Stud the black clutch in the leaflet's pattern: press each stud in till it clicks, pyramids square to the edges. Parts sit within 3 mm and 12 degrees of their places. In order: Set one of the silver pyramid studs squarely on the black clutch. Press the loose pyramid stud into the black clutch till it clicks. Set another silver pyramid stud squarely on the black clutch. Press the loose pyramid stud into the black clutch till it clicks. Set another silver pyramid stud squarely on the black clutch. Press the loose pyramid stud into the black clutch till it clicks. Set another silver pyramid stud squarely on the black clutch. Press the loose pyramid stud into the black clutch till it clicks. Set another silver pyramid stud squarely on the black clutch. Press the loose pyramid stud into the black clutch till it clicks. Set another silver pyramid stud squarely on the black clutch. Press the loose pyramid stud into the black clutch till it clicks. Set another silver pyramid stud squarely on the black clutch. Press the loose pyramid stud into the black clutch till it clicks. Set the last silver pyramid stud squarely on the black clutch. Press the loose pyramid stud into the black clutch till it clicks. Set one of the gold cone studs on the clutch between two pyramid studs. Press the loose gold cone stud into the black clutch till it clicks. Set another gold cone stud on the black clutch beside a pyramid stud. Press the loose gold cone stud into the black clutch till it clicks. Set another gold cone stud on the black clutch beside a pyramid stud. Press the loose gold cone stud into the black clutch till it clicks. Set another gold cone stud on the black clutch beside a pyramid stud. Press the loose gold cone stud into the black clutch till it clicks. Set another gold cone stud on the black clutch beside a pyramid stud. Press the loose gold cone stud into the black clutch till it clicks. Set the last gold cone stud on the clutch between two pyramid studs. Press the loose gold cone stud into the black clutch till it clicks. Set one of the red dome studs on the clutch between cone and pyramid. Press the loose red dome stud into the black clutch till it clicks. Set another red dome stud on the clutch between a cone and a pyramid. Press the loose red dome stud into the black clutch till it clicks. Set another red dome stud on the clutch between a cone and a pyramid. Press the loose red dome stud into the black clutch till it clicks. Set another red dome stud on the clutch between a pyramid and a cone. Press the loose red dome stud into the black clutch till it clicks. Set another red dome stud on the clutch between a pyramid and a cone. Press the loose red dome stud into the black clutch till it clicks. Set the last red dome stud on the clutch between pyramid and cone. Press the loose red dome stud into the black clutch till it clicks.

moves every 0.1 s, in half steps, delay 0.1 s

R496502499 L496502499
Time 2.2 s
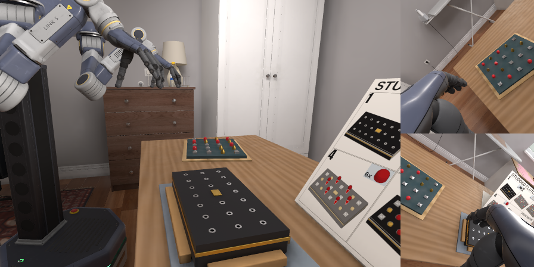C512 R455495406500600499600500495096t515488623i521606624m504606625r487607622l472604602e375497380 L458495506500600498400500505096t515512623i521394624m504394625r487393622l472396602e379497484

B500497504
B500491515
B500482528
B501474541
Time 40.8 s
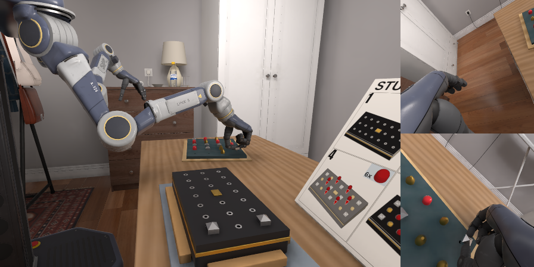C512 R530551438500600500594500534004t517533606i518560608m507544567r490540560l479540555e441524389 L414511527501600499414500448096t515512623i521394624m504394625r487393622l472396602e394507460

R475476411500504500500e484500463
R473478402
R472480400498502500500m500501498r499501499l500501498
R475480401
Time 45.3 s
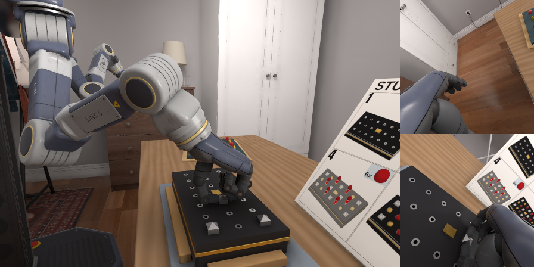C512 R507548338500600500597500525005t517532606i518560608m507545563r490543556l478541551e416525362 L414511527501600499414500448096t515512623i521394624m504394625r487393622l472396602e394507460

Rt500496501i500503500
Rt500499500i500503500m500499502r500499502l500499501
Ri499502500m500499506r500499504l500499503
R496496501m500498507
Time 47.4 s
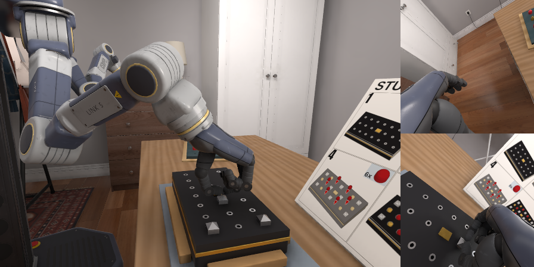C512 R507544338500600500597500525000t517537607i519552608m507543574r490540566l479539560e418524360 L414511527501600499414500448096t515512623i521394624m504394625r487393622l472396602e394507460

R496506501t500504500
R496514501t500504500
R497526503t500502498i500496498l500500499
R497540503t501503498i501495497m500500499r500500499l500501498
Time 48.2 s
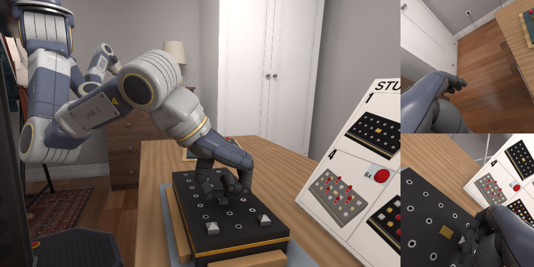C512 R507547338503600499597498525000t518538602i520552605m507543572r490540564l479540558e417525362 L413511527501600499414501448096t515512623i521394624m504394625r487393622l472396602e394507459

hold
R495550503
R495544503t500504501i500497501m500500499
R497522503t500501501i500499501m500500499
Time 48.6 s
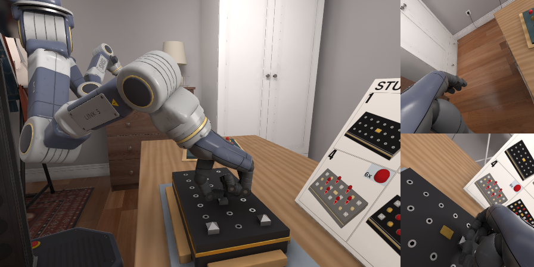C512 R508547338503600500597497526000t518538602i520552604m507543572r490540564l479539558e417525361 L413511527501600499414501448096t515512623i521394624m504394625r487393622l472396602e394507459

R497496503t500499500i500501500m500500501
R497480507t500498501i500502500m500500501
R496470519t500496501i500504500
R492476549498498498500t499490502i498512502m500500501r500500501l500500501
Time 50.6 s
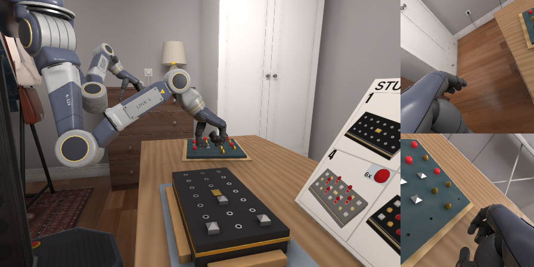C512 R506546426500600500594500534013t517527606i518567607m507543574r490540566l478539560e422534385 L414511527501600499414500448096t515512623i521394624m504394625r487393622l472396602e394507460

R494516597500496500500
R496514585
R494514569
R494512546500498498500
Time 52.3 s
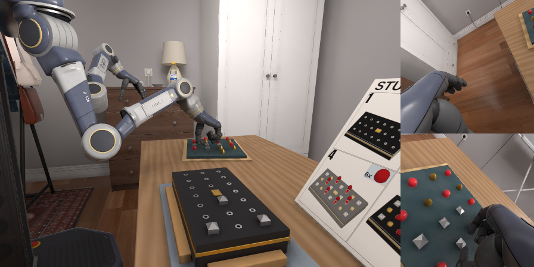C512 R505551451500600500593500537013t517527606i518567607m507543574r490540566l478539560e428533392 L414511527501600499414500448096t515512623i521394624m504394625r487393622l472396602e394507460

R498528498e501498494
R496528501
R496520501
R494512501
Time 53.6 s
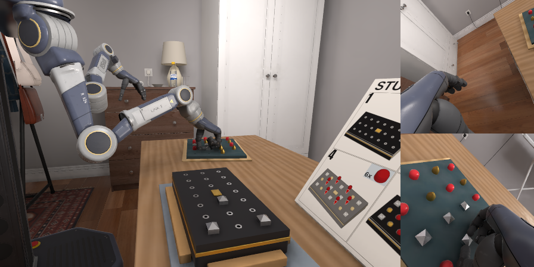C512 R505557451500600500593500537006t517531607i518561608m507543574r490540566l478539560e425534391 L414511527501600499414500448096t515512623i521394624m504394625r487393622l472396602e394507459

Rt500499500i500499500
Rt501502498i501498498m499500499r500500499l501500499
Rt501507497i501496497m500500497r500500497l501500497
Rt501508497i501494497
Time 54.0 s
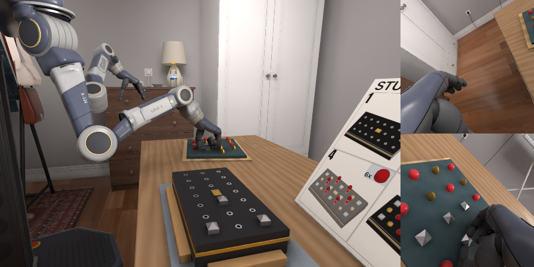C512 R505557451500600500593500537006t517531606i518560607m506543574r490540565l479539559e426534391 L414511527501600499414500448096t515512623i521394624m504394625r487393622l472396602e394507460

R496500501m500500497r500500497
R496492501t501507498i501493498m500500497r500500497l500500498
R496480501m500500497l500500498
R497464495t501507497i501492497m500500497r500500497l500501498
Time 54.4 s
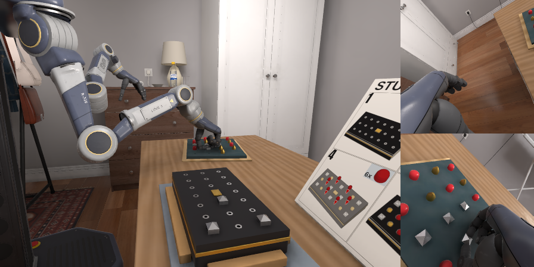C512 R505556451500600500593500537004t517532606i518560607m506543570r490540562l479540556e426534391 L414511527501600499414500448096t515512623i521394624m504394625r487393622l472396602e394507460

R498454482m500500497r500500497l501501498
R502462451500502500500
R504476421500504500500m500500497r500501497l500501498
R504484403500504500500
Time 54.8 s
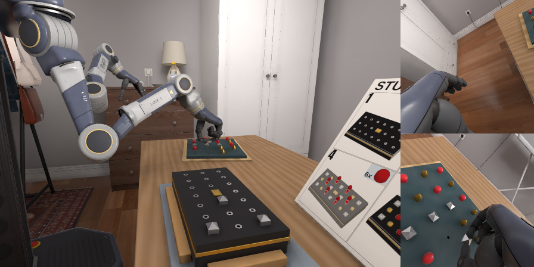C512 R506548443500600500593499536004t517532607i518559608m507543566r490540559l479541553e428533389 L414511527501600499414500448096t515512623i521394624m504394625r487393622l472396602e394507460

R505484399500504500500e491496467
R507486398m500501498r499501499l500501498
R507486398498504500500
R507486398
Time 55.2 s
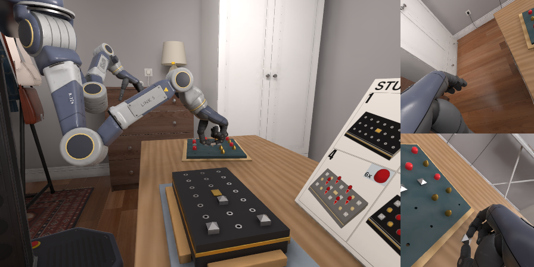C512 R508544420500600501594499534004t517532607i518559608m507544564r490541557l478542551e422534383 L414511527501600499414500448096t515512623i521394624m504394625r487393622l472396602e394507460

R507484398500504500500m500501499r500502499
R506486396500504500500
R506488396498504500500
R507492398498504500500e512478461
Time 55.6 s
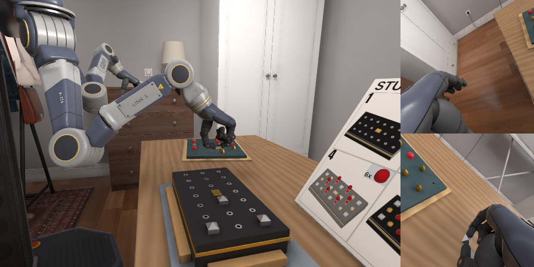C512 R510541394500600500595500531005t517532607i518559608m507545563r490543556l478542550e420532377 L414511527501600499414500448096t515512623i521394624m504394625r487393622l472396602e394507460

R507492398500504500500
R506494396500504500500
R505496399500504500500
R505498401500504500500
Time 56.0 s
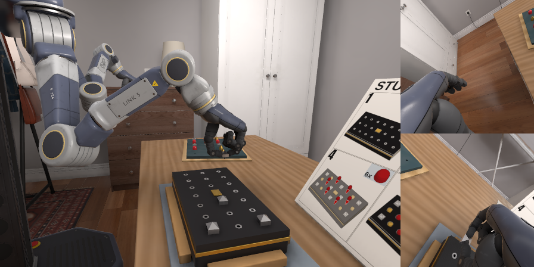C512 R513539371500600500596500528005t517532607i518559608m507545562r490543556l478542550e421528369 L414511527501600499414500448096t515512623i521394624m504394625r487393622l472396602e394507460

R506498405498504500500
R505504417498504498500
R502510434500504498500
R501512455
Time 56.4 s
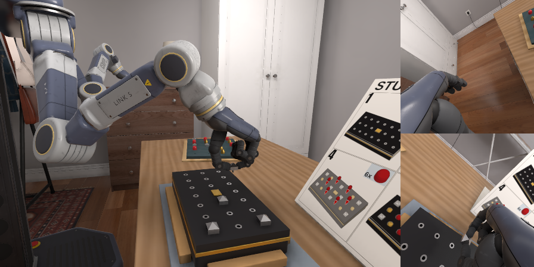C512 R514540354500600500597500525005t517532607i518559608m507545562r490543556l478542550e422525365 L414511527501600499414500448096t515512623i521394624m504394625r487393622l472396602e394507460

R498508474500502500500e513484485
R497506488e512486487
hold
hold
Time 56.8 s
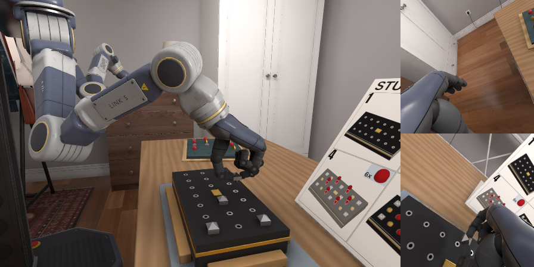C512 R515542348500600500597500524005t517532607i518559608m507545562r490543556l478542550e422523362 L414511527501600499414500448096t515512623i521394624m504394625r487393622l472396602e394507460

hold
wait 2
R497498505
hold
hold
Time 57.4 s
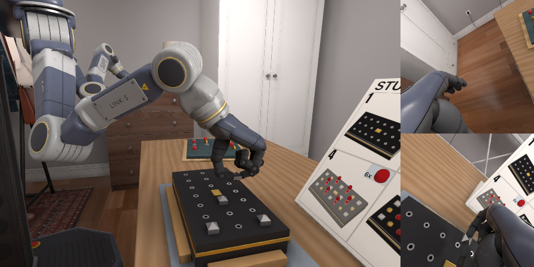C512 R515542349500600500597500524005t517532607i518559608m507545562r490543556l478542550e422523362 L414511527501600499414500448096t515512623i521394624m504394625r487393622l472396602e394507460

hold
R496510499500498500500
R494520499500494500500
R494520499
R496514501
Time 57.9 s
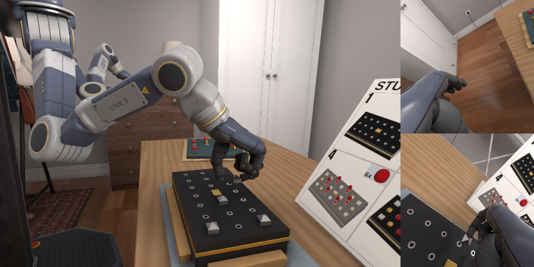C512 R515544349500600500597500526005t517532607i518559608m507545562r490543556l478542550e421524362 L414511527501600499414500448096t515512623i521394624m504394625r487393622l472396602e394507460

R496510501
R497510503
R496510501
R496508501
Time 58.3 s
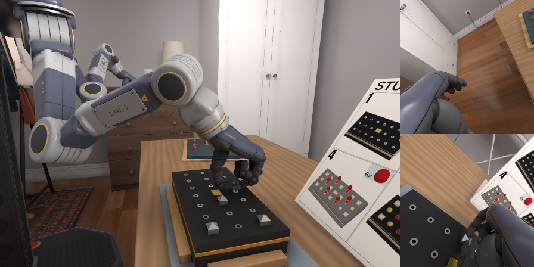C512 R514547349500600500596500526005t517532607i518559608m507545562r490543556l478542550e421525363 L414511527501600499414500448096t515512623i521394624m504394625r487393622l472396602e394507460

R496504501
hold
hold
Rt501505497i501494497
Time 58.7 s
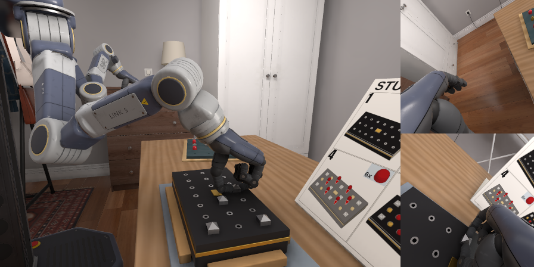C512 R514548348500600500596500526005t517532607i518559608m507545562r490543556l478542550e421525364 L414511527501600499414500448096t515512623i521394624m504394625r487393622l472396602e394507460

Rt500502499i500498499
Rt500499500i500501500
Rt500497500i500502500
Rt500496500i500503500
Rt500496501i500503500
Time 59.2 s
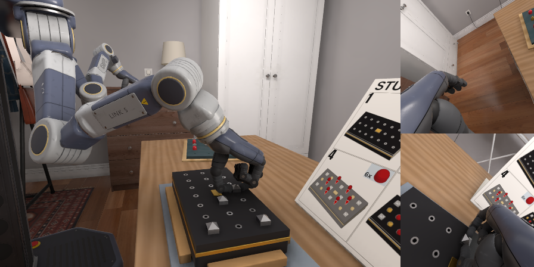C512 R514548348500600500596500526009t517530607i518562608m507545562r490543556l478542550e421525364 L414511527501600499414500448096t515512623i521394624m504394625r487393622l472396602e394507460

Rt500499500i499504500m500500501r500499501l500500501
Rm500499505r500498504l500498504
R497498503m500498507l501497504
R498486502m500498508r500498506l500499503
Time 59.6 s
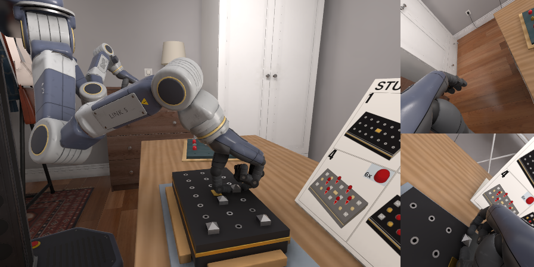C512 R514548349500600500596500526011t517529607i517565608m507544567r490541559l478540554e421525364 L414511527501600499414500448096t515512623i521394624m504394625r487393622l472396602e394507460

R501474504m500500506r500500504l501498503
R498480502m500500505r500500504l501498503
R497492503r500500503l501498503
Rl500500502
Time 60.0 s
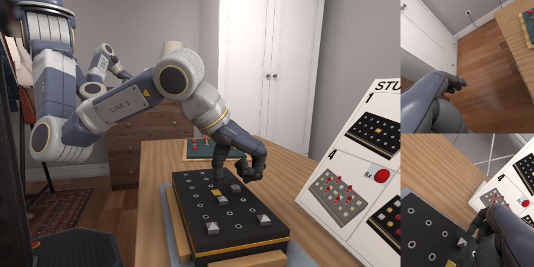C512 R515544349500600500596500526011t517529607i517566608m507543574r490541564l479538558e422524363 L414511527501600499414500448096t515512623i521394624m504394625r487393622l472396602e394507460

R496500501r500500502
Rl500501501
Rr500500501l500501501
hold
R496500501l500500501
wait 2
Rt501505500i501495500
hold
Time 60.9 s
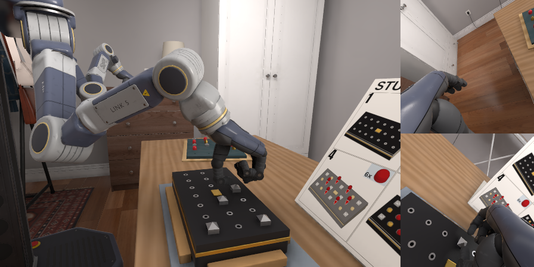C512 R515544349500600500596500526010t517530607i517565608m507543574r490541566l478539560e422524363 L414511527501600499414500448096t515512623i521394624m504394625r487393622l472396602e394507460

Rt500504500i501495500
Ri501495500
Ri500495500
Rt500501500i500495500
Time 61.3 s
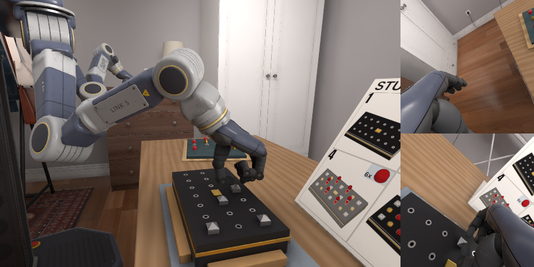C512 R515544349500600500596500526002t517534607i519558608m507543574r490541566l478539560e422524363 L414511527501600499414500448096t515512623i521394624m504394625r487393622l472396602e394507460

Rt500503500i500495500
Rt500504500i501495500
Ri501496500
Rt500503499
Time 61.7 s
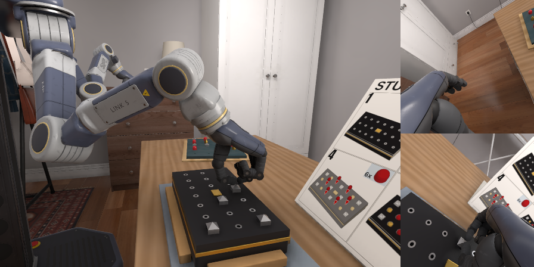C512 R515544349500600500596500526000t517537607i519552608m507543574r490541566l478539560e422524363 L414511527501600499414500448096t515512623i521394624m504394625r487393622l472396602e394507460

R496504501t500503499
R496510501t500504500
R496520501t500504500i500499499
R496532501t501503498i501495497
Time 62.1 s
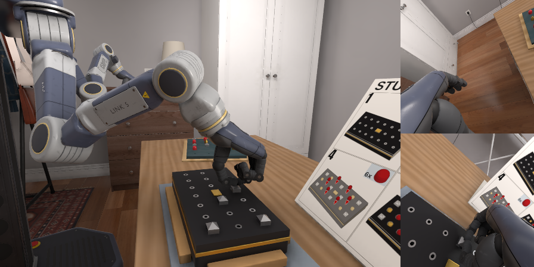C512 R515545349500600500596500526000t517539606i520552608m507543574r490541566l478539560e422524363 L414511527501600499414500448096t515512623i521394624m504394625r487393622l472396602e394507460

R496544501m500500499r500500499l501501499
R496552501m500500498r500500498l501501498
R494552501i500495500
hold
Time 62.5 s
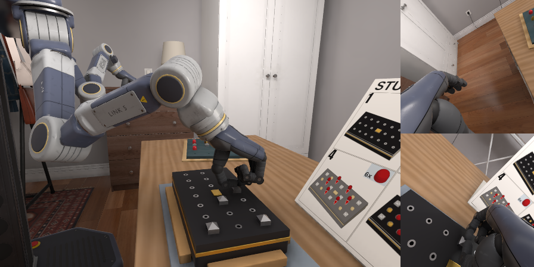C512 R515547348503600500596498526000t518537602i520552605m507543573r490541564l479540558e421525364 L413511527501600499414501448096t515512623i521394624m504394625r487393622l472396602e394507459

R492550502
hold
hold
R494522501t500503503i500497502m500500499r500500499
R496496501t500498504i499505503m500501500r500500501l500500501
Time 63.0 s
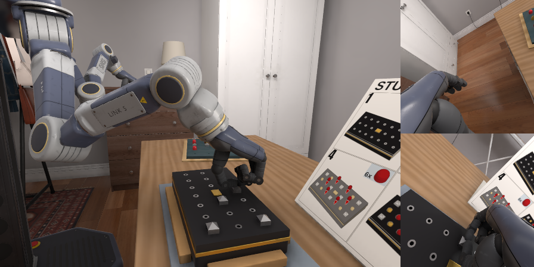C512 R515546349501600500596499526000t518537603i520552605m507543572r490541564l479540558e422524363 L414511527501600499414500448096t515512623i521394624m504394625r487393622l472396602e394507459

R497482507t499492503i498513503m500500502r500500502
R496474517t499491502i497516502l500500502
R490476549500496498500t500491501
R487488581t500495501l500499501e503506516
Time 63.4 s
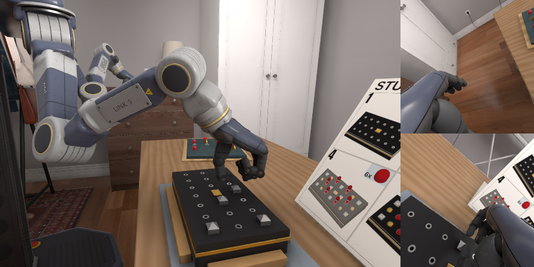C512 R515543353500600500596500528011t517529606i517566608m507543574r490541566l479540559e422525364 L414511526501600499414500449096t515512623i521394624m504394625r487393622l472396602e395507460

R486498597500496500500
R487500603500494500500
R488500607500494500500
R486500607500496500500
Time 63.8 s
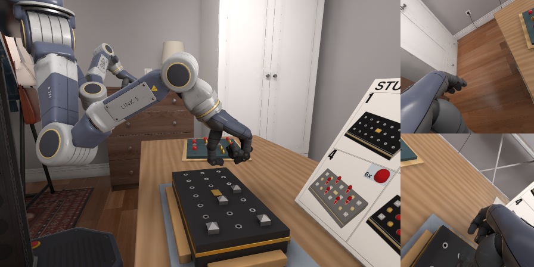C512 R513542373500600500595500531014t517527607i517567608m507543574r490541566l479539560e420528369 L414511527501600499414500448096t515512623i521394624m504394625r487393622l472396602e394507460

R486502607500496500500
R486504607500494500500
R488506605e514502519
R488510605502496500500e516500517
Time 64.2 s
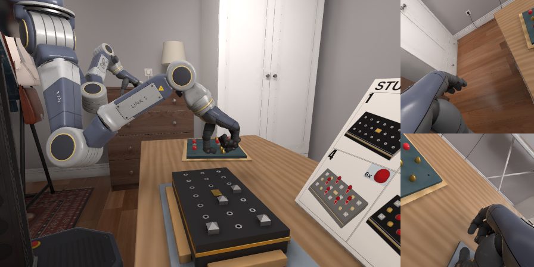C512 R511543396500600500594500534014t517527607i517567608m507543574r490541566l479539560e420532377 L414511527501600499414500448096t515512623i521394624m504394625r487393622l472396602e394507460

R488512605502494500500
R486512605500494500500
R486512605500496500500
R486512605500496500500
